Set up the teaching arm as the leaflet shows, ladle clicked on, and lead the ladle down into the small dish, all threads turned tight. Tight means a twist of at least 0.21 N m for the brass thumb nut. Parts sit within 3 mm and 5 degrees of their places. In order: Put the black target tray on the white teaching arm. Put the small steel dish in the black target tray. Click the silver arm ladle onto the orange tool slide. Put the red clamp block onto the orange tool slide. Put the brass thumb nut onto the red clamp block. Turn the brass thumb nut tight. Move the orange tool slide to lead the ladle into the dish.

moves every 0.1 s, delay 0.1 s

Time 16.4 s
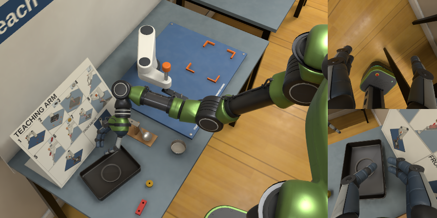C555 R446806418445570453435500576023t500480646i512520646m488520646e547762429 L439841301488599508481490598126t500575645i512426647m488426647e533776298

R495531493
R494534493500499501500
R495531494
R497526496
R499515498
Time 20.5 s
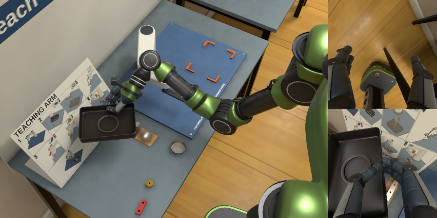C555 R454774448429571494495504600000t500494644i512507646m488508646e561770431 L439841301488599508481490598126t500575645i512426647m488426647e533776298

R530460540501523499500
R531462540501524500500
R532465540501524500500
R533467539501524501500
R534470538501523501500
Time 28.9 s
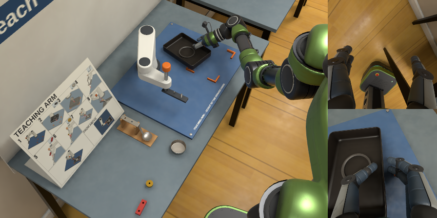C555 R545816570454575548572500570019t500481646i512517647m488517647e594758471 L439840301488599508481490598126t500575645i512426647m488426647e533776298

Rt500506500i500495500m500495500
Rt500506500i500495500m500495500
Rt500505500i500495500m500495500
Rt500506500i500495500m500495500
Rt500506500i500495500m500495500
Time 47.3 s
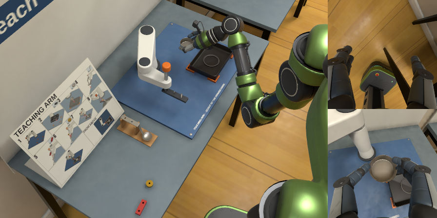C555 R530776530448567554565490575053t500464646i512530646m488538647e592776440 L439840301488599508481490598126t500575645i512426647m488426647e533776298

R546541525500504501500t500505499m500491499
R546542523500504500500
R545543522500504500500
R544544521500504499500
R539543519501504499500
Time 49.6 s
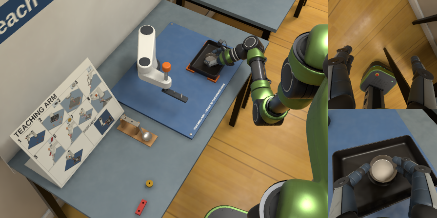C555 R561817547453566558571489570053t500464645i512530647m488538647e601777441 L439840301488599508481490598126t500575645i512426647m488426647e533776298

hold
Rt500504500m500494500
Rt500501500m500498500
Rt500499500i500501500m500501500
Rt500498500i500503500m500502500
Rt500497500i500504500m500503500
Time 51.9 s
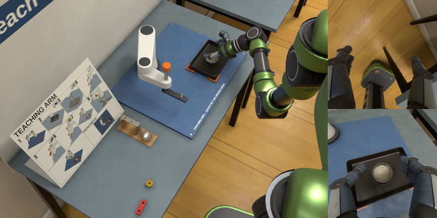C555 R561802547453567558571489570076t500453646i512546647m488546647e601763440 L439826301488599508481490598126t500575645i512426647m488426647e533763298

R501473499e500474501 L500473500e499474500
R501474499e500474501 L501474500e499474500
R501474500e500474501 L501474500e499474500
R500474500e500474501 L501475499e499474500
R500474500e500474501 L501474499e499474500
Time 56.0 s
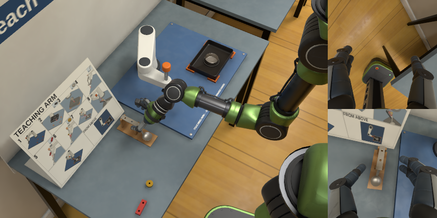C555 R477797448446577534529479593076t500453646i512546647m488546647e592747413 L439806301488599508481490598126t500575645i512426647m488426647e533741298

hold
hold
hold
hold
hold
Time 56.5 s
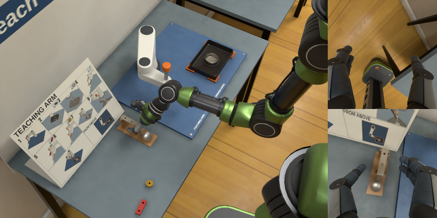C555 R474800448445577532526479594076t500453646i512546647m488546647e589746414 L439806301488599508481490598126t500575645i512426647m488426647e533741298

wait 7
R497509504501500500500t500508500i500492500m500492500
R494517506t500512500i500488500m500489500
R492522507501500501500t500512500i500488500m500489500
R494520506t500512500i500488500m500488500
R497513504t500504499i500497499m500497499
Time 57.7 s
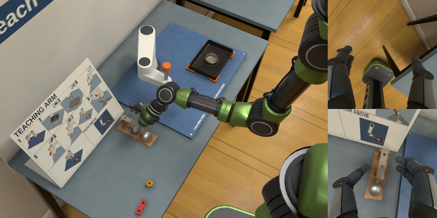C555 R472805450445577533526478594056t500463646i512536647m488537647e586746415 L439806301488599508481490598126t500575645i512426647m488426647e533741298

Rt500516496i500488497m500487497
R501501500t500501500i500499500m500498500
Rt500512497i500490498m500490498
Rt500496502i500501501m500500501
Rt500501501i500498501m500498501
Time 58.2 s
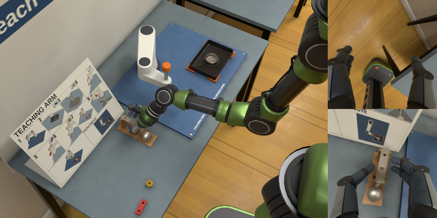C555 R471808451444576533527478594034t500475644i512526646m488526646e585746416 L439806301488599508481490598126t500575645i512426647m488426647e533741298

Rt500501502i500498502m500498502
Rm500496501
Rt500504500i500495500m500495500
Rt500505500i500494500m500494500
Rt500505500i500494500m500494500
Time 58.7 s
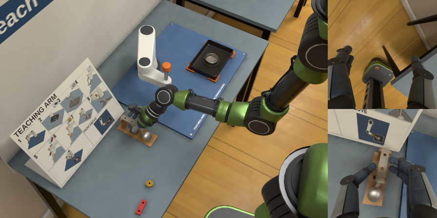C555 R471808451444576533527478594026t500478646i512522647m488522647e585746416 L439806301488599508481490598126t500575645i512426647m488426647e533741298

Rt500505500i500494500m500494500
Rt500505500i500494500m500494500
Rt500501500i500494500m500497500
Ri500494500m500499499
Rt500499500i500494500
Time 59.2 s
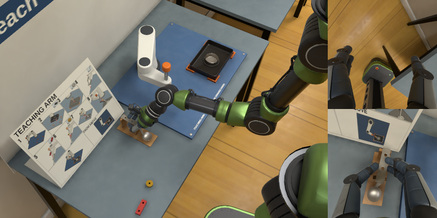C555 R471808451444576533527478594014t500484646i512513647m488516648e585746416 L439806301488599508481490598126t500575645i512426647m488426647e533741298

Ri500494500
Ri500493499
Rt500506498i500497498m500496499
Rt500509497i500494497m500493498
Rt500511496i500493496m500491497
hold
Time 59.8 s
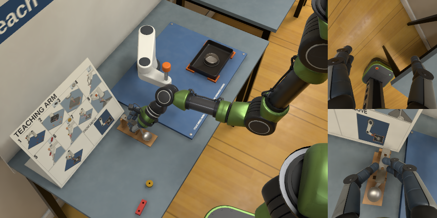C555 R471808451444576533527478594010t500484645i512507646m488515647e585746416 L439806301488599508481490598126t500575645i512426647m488426647e533741298

Rt500508497i500497499
Rt500506498i500502501
hold
hold
R503488500500499500500
R509478501501499500500
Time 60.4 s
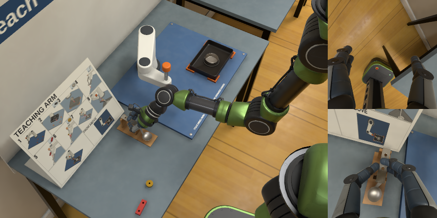C555 R471808451444576533527478594008t500485645i512504645m488515647e585746416 L439806301488599508481490598126t500575645i512426647m488426647e533741298

R524470503503497500500t500504499i500499500m500493498
R541470505505496500500t500505498m500492497
R554470507504496500500t500506498i500498499m500491497
R559470508503498500500t500508497i500498499m500490496
R560469508501499500500i500497499m500489496
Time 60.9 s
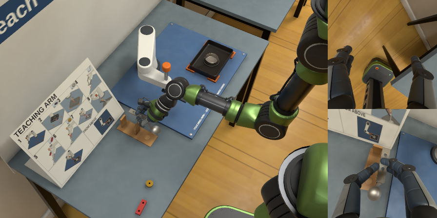C555 R482797452443575534522474594008t500485645i512504645m488516647e596747412 L439806301488599508481490598126t500575645i512426647m488426647e533741298

R560470507500499500500t500509497i500497499
R561471509i500498499
R561474512499500499500t500508497m500488496
R561481518500502497500m500488495
R557489522500504494500
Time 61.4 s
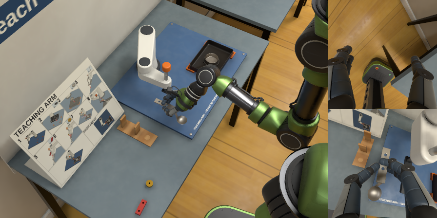C555 R508785456443575533521474594006t500486645i512502644m488516647e612746401 L439806301488599508481490598126t500575645i512426647m488426647e533741298

R540498526501505493500
R520504528501505494500
R501508526
R492508521500502498500
R492505513i500501500
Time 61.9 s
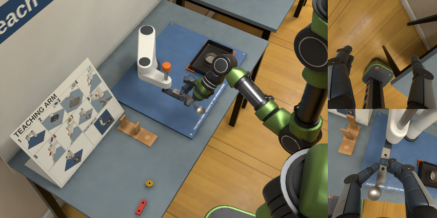C555 R523784467450579537524472593006t500486645i512502644m488516647e611746398 L439806301488599508481490598126t500575645i512426647m488426647e533741298

hold
hold
hold
L501499500
hold
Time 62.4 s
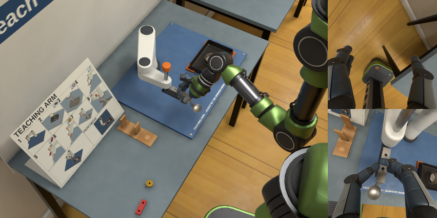C555 R521785470451579537525472593006t500486645i512502644m488516647e609747401 L439806301488599508481490598126t500575645i512426647m488426647e533741298

hold
hold
hold
R501499500499500500500
R500499502496500497500
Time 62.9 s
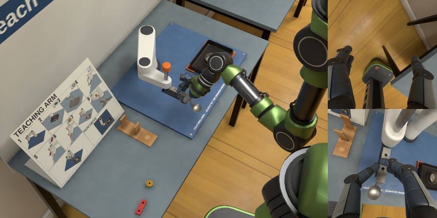C555 R521785470451579537525472593006t500486645i512502644m488516647e609747401 L439806301488599508481490598126t500575645i512426647m488426647e533741298

R499500503493499495500
R499501504494499495500
R500503502
R501504501i500501501m500487495
R501505499
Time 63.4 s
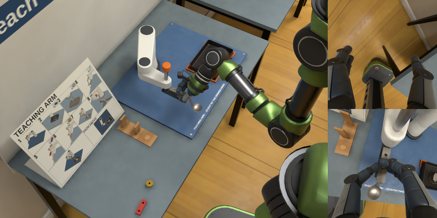C555 R520786471455584531522477595006t500486645i512502644m488516647e605747405 L438806301488599508481490598126t500575645i512426647m488426647e533741298

R502506499501500502500
R502506499502500504500
R502507500502500505500
R501507500503500505500
R501507500
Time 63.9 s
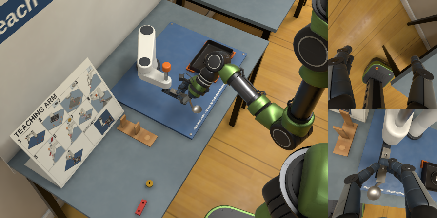C555 R521789471452581533523476594006t500486645i512502644m488516647e606747403 L439806301488599508481490598126t500575645i512426647m488426647e533741298

R501506499
R501506500
R501506500
hold
hold
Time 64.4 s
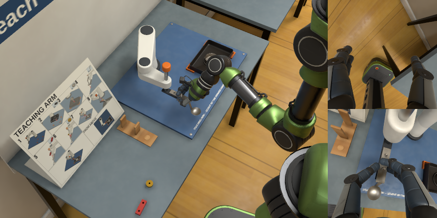C555 R521791471450580534524475594006t500486645i512503644m488516647e607747402 L439806301488599508481490598126t500575645i512426647m488426647e533741298

R501499500
hold
hold
hold
hold
R501500500
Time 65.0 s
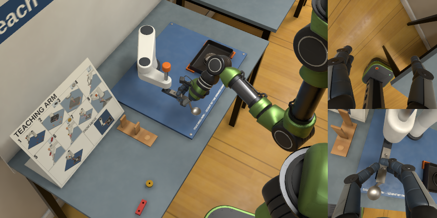C555 R521791471450580534524475594006t500486645i512503644m488516647e607747402 L439806301488599508481490598126t500575645i512426647m488426647e533741298

R501505500
R501514500
R501524500
R501532500499500500500
R501533500
R502528500
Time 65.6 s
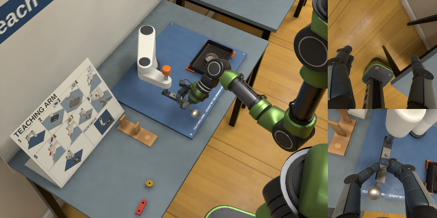C555 R521797471450580534524475594006t500486645i512503644m488516647e607747402 L439806301488599508481490598126t500575645i512426647m488426647e533741298

R502522500t500506498m500488495
R501517500
R501515500
R502518500t500508497i500499500m500491498
R502520500
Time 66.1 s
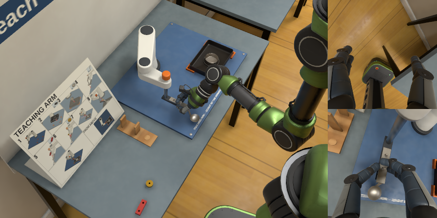C555 R520804471449579534524475594006t500486645i512503644m488516646e607747402 L439806301488599508481490598126t500575645i512426647m488426647e533741298

R502520501
R502520501
hold
hold
R501511501t500503499i500498500m500493498
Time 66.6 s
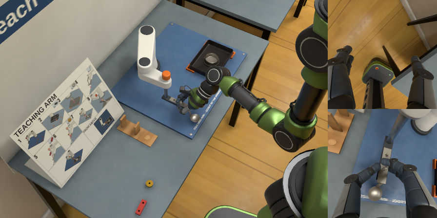C555 R521805471448578535524475594007t500488643i512505643m488519647e607747402 L439806301488599508481489598126t500575645i512426647m488426647e533741298

R501505501t500501500i500499500m500499500
R501502501t500498500i500501500m500501500
R501499501t500497500i500503500m500502499
R501497500t500496500i500504500m500503499
R501494500t500492501i500513502m500506500
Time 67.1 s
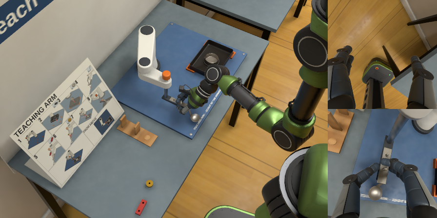C555 R520805471450580533524476594011t500485644i512505643m488522647e607747402 L438806301488599508481490598126t500575645i512426647m488426647e533742298

Rt500486502i500518503m500508500
Rt500489502i500516503m500504500
Rt500494501i500511502m500501500
hold
hold
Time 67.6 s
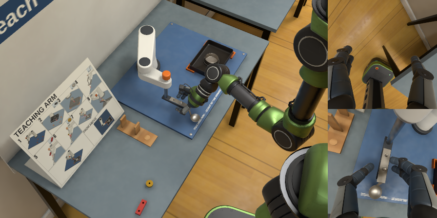C555 R521803471450580533524476594037t500472645i512525646m488528647e607747402 L439806301488599508481490598126t500575645i512426647m488426647e533741298

hold
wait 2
R505488498t500503499i500498499m500497499
R508477493500498500500t500509498i500493499m500492498
R505471477501491501500t500503499i500497499m500496499
R498474460501483501500t500509497i500493498m500492498
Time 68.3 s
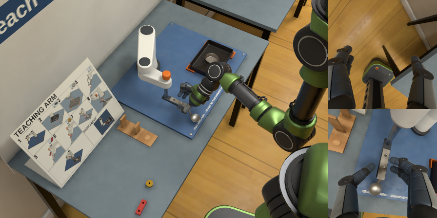C555 R522799469449580533522476594028t500477644i512523646m488523646e608747401 L439806301488599508481490598126t500575645i512426647m488426647e533741298

R489484445501475501500t500497501i500502501m500501501
R482493440500470501500
R477502438499467502500
R474507438497467502500
R473510439496468502500m500501500
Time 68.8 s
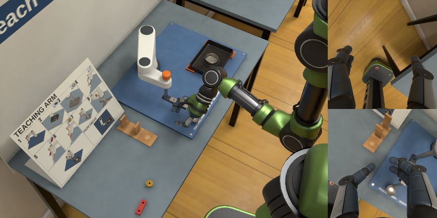C555 R515794445439579511485475596031t500475645i512524647m488523647e612746399 L439806301488599508481490598126t500575645i512426647m488426647e533741298

R473511439495469502500
R474511439495469503500
R474512438495469503500
R474513438495470504500
R474513438494470504500
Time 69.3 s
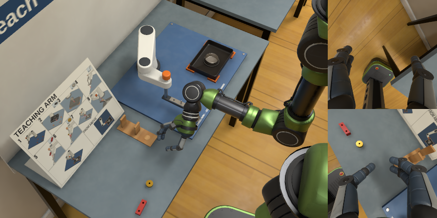C555 R504799418439576478444479580031t500475645i512524647m488524647e607747406 L439806301488599508481490598126t500575645i512426647m488426647e533741298

R474513438495470504500
R474513438496469504500
R474513437497468504500
R474514438498468504500
R475514441499469503500
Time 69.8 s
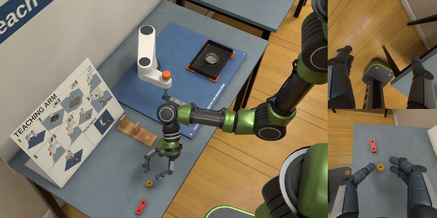C555 R493805390452571448415479549031t500475645i512524647m488524647e591747411 L439806301488599508481490598126t500575645i512426647m488426647e533741298

R478515447500472503500
R484516460500480502500
R491516474500488501500
R497512488
hold
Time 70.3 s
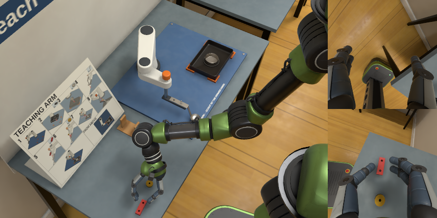C555 R485812370469569435405476519031t500475645i512524647m488524647e569741410 L438806301488599508481490598126t500575645i512426647m488426647e533741298

hold
R501499500
hold
hold
hold
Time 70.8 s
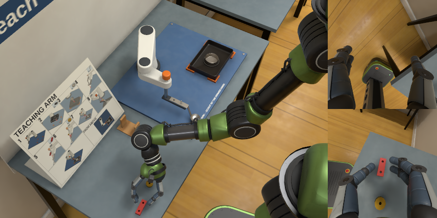C555 R485813370470570435405476519031t500475645i512524647m488524647e567741409 L439806301488599508481490598126t500575645i512426647m488426647e533741298

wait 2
R498511498
R495521495
R495527493500499500500
R496524493
R499516496
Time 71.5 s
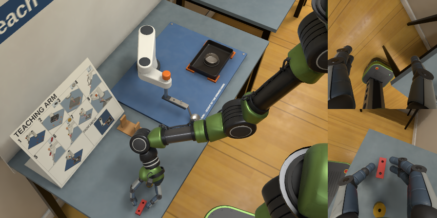C555 R484818368470569435405476519031t500475645i512524647m488524647e562739409 L439806301488599508481490598126t500575645i512426647m488426647e533741298

hold
R502501500
hold
Rt500499501
Rt500503501i500496500m500496500
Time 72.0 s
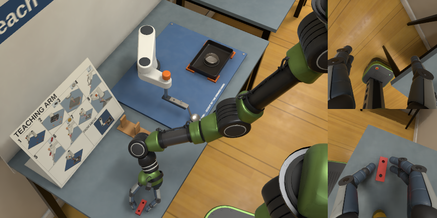C555 R483822367470569434405476518031t500476645i512524647m488524647e559737408 L439806301488599508481490598126t500575645i512426647m488426647e533741298

Rt500504501i500495500m500495500
Rt500504500i500495500m500495500
Rt500505500i500495500m500495500
Rt500505500i500495500m500495500
Rt500505500i500495500m500495500
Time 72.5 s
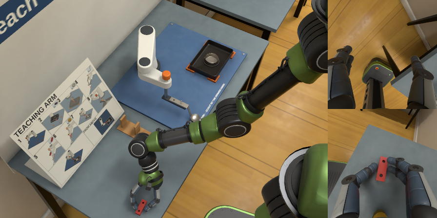C555 R483823367470570435405476518019t500482645i512518647m488518647e559737408 L439806301488599508481490598126t500575645i512426647m488426647e533741298

Rt500505500i500495500m500495500
Rt500500499i500495500m500500499
Rt500499500i500494500
Ri500494500
Ri500494500
